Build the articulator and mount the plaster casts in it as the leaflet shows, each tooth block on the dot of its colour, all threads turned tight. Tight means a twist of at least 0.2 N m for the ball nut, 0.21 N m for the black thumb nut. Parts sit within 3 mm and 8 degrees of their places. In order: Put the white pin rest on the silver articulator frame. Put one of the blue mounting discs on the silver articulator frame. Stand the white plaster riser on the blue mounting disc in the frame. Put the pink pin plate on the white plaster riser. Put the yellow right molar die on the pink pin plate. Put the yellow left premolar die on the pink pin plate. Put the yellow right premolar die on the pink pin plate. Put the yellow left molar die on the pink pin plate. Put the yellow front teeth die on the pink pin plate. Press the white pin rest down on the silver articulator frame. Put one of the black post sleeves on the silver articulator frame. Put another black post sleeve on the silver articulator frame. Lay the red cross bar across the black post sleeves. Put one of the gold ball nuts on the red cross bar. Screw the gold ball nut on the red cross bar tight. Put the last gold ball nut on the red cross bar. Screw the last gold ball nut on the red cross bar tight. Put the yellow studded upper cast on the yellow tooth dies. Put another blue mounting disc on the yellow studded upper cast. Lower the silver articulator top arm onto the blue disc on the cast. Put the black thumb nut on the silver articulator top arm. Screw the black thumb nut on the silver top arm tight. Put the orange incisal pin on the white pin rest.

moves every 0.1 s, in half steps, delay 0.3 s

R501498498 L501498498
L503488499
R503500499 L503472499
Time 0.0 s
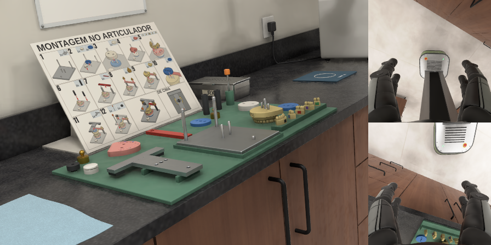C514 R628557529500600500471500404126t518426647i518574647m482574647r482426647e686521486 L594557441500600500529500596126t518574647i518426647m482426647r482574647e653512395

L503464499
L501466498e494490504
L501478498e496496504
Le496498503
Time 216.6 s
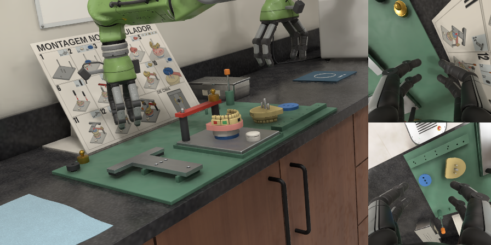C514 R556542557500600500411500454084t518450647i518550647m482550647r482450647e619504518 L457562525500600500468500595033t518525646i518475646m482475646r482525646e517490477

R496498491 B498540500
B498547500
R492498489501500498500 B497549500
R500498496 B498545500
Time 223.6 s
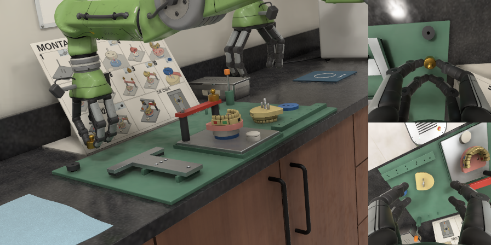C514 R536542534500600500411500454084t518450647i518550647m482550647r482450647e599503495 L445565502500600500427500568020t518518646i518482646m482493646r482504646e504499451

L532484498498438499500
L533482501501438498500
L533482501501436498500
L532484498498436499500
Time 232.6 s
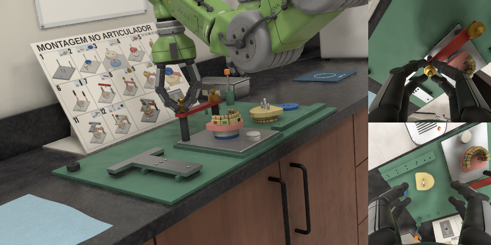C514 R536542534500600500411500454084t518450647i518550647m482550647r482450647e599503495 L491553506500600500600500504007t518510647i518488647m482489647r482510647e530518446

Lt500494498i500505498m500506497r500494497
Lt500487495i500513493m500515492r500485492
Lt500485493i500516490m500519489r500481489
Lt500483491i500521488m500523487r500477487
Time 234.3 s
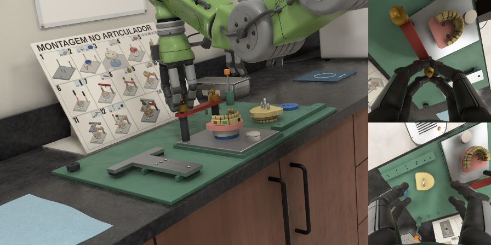C514 R537542534500600500411500454084t518450647i518550647m482550647r482450647e599503495 L491553507500600499514500401000t519503645i518496644m482497645r482504645e531513445

L499498497501614498500
L499498497501614498500r500468478
L499498497500614500500
L499498497502614501500
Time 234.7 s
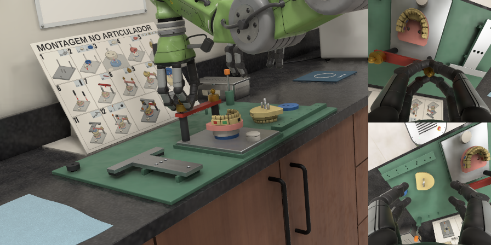C514 R537542535500600500411500454084t518450647i518550647m482550647r482450647e599503495 L491553507500600499444499417000t519502645i518496644m482497645r482504646e532510444

L501498498502616501500
L499498497500616500500i500530481
L499500497500616500500
L499498497500614500500
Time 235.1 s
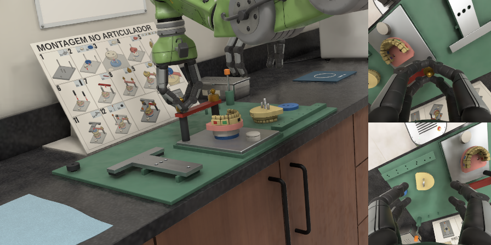C514 R537542534500600500411500454084t518450647i518550647m482550647r482450647e599503495 L491553507500600500400500497000t519502645i518495645m482498644r482505646e532506443

L502498496500614500500
L502500496500614500500m500528481
L500500496500616500500
L500498496500614500500t500479487i500531480
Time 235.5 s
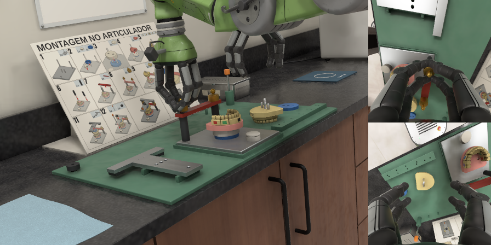C514 R537542535500600500411500454084t518450647i518550647m482550647r482450647e599503495 L491553507500600500431500572000t518502645i518494645m482499644r482505646e532502443

L499498497501614498500
L499500497501614498500
L499500497502616501500r500465476
L499500497502616501500
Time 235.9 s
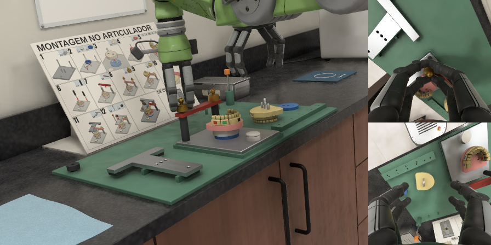C514 R537542534500600500411500454084t518450647i518550647m482550647r482450647e599503495 L491553506500600499507501600000t518503645i518494645m482499644r482507647e533498442

L501498498500608500500m500527482
L501498498500568500500t500486492i500522487m500518489r500474484
L501496498t500501498i500504497m500500498r500493494
Lt500512501i500491501m500486503r500507499
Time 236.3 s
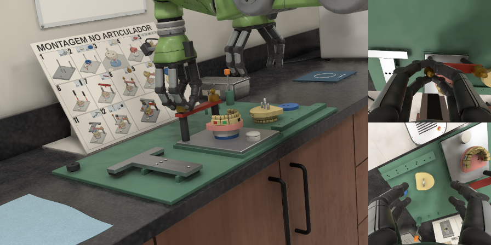C514 R537542534500600500411500454084t518450647i518550647m482550647r482450647e599503495 L491553506500600500579500561000t518503646i518494645m482499644r482508648e533495442

Lt500512501i500490501m500485503r500508499
L501498498500500500500i500490502
Lm500493501
L501500498500492500500
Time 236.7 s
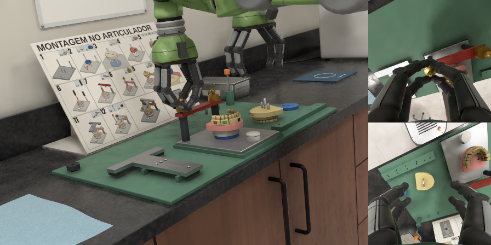C514 R536542534500600500411500454084t518450647i518550647m482550647r482450647e599503495 L490553506500600500590500544003t519510646i518491645m482493644r482510646e533494442

L501498498500456500500m500499500
L501498498500418500500
L501498498500398500500
L504500497500392500500
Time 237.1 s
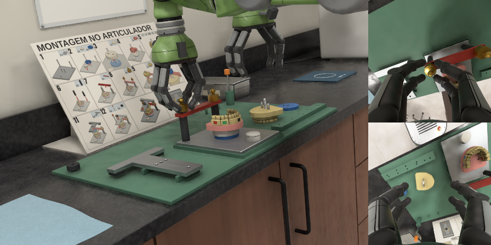C514 R536542534500600500411500454084t518450647i518550647m482550647r482450647e599503495 L490553506500600500589500546017t519517647i518484647m482484646r482516646e533494442

L503498499500392500500
L503498499500392500500
L501498498499392502500
L501500498499392502500
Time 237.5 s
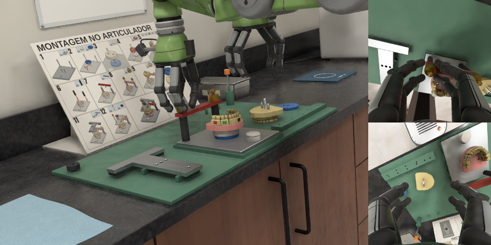C514 R536542534500600500411500454084t518450647i518550647m482550647r482450647e599503495 L490553506500600500531500595017t519517647i518483647m482483646r482516647e533499442

L501500498500392500500
L501500498500392500500
L501498498500394500500
L503498499500394500500
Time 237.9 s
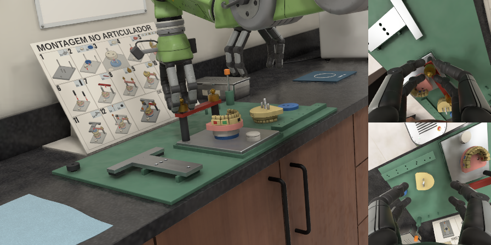C514 R536542534500600500411500454084t518450647i518550647m482550647r482450647e599503495 L490553506500600500455500589017t519517647i518483647m482483646r482516647e532503442

L503498499500394500500
L503500499499392502500
L501498498499392502500
L501498498500394500500
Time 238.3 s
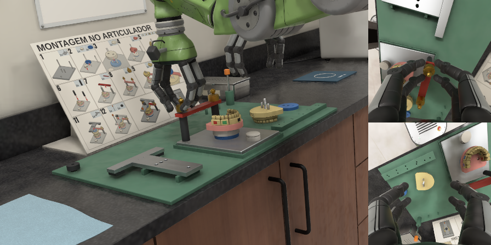C514 R536542534500600500411500454084t518450647i518550647m482550647r482450647e599503495 L490553506500600500409500541017t519517647i518483647m482483646r482516647e532506443

L501498498500392500500
L501500498500392500500
L501500498500394500500
L501498498500394500500e496510504
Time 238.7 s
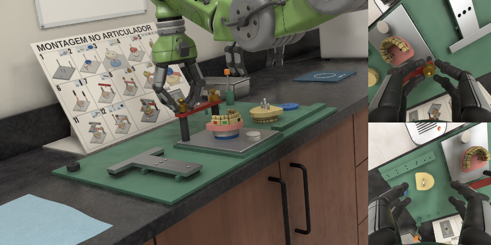C514 R536542534500600500411500454084t518450647i518550647m482550647r482450647e599503495 L490553506500600500407500464017t519517647i518483647m482483646r482516647e532510444

L504498497500392500500
Re497502501 L501498498500392500500e499500502
L501498498500394500500e497496501
L501500498500394500500e499498502
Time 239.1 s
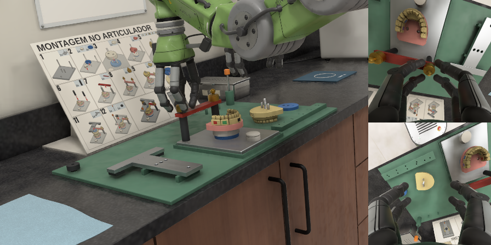C514 R536542534500600500411500454084t518450647i518550647m482550647r482450647e599503495 L490553506500600500468500405017t519517647i518483647m482483646r482516647e531514445

L503500499500392500500e499502502
L503498499500392500500e499500502
L501498498499392502500
L501498498499394502500t500497500i500503500m500502500r500497500e498510504
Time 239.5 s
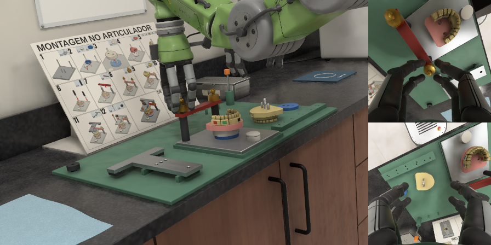C514 R537542534500600500411500454084t518450647i518550647m482550647r482450647e599504495 L490553506500600500536500407017t519517647i518483647m482483646r482516647e531513445

L502498496502394501500t500495500i500505500m500505500r500495500
L502498496502400501500t500495500i500505500
L501498498500436500500t500495500i500505500m500505500r500495500
L501500498500476500500t500495500i500505500m500505500r500495500
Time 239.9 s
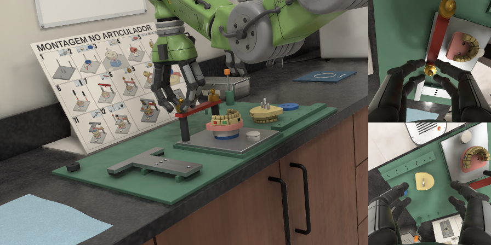C514 R536542534500600500411500454084t518450647i518550647m482550647r482450647e599504495 L490553506500600499595500468015t519515647i518484647m482484646r482515647e531515445

Lt500495500i500505500m500505500r500495500
Lt500495500i500505500m500505500r500495500
L503498499500508500500t500496500i500505500m500505500r500495500
L501498498500546500500t500494498i500507497m500507497r500493497
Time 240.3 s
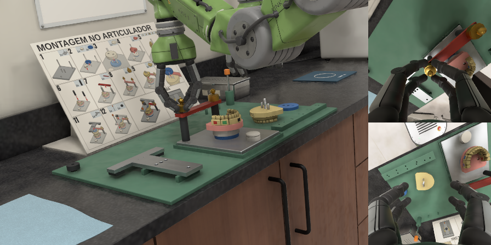C514 R536542534500600500411500454084t518450647i518550647m482550647r482450647e599504495 L490553506500600500600500507002t519509647i518490647m482490647r482509647e530517445

L501498498500586500500t500488494i500517492m500516492r500483492
L501498498500606500500t500485492i500520489m500519490r500480489
L501498498500610500500t500484491i500523487m500521488r500477487
L501498498500612500500t500482490i500526485m500524486r500474485
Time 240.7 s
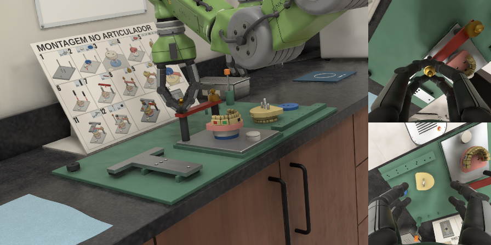C514 R537542534500600500411500454084t518450647i518550647m482550647r482450647e599504495 L491553506500600500600500493000t519506647i518493647m482493647r482507647e530516445

L502498496500612500500t499480489i500529483m500527484r500471483
L502498496500612500500t499478487i500532479m500530481r500469480
L502498496500612500500t499477485i500535476m500532478r500466477
L500498496500612500500
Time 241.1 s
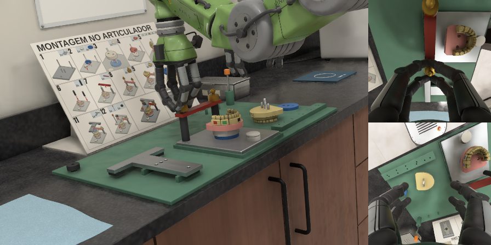C514 R536542534500600500411500454084t518450647i518550647m482550647r482450647e599504495 L490553507500600500565500424000t519504646i518494647m482495646r482505646e531513445

L500498496500612500500t500477486
L499498497500612500500
L499498497500610500500
L500498496501610498500
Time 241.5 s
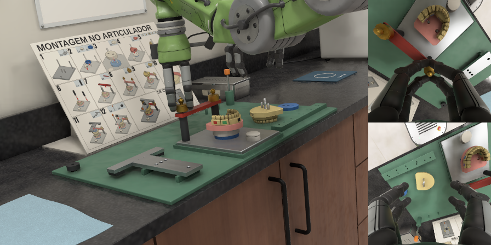C514 R537542535500600500411500454084t518450647i518550647m482550647r482450647e599504495 L491553507500600500479500402000t519503646i518494647m482495646r482505646e532509444

L499498497500612500500
L499498497500612500500
L501498498500612500500
L502498496500610500500
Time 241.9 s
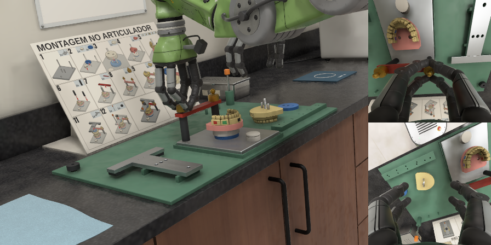C514 R537542534500600500411500454084t518450647i518550647m482550647r482450647e599504495 L490553506500600500415500447000t519503646i518494647m482495646r482505646e532506443

L504498497500610500500i500535477
L502498496500612500500
L503498495500612500500
L503498495500612500500
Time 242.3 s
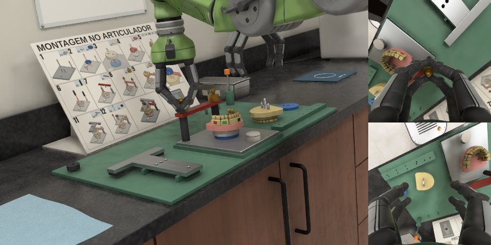C514 R536542535500600500411500454084t518450647i518550647m482550647r482450647e599504495 L490553507500600500401500516000t519503646i518494647m482495646r482505646e532503443

L502498496500612500500
L500498496501610498500
L500498496501610498500
L500498496500612500500
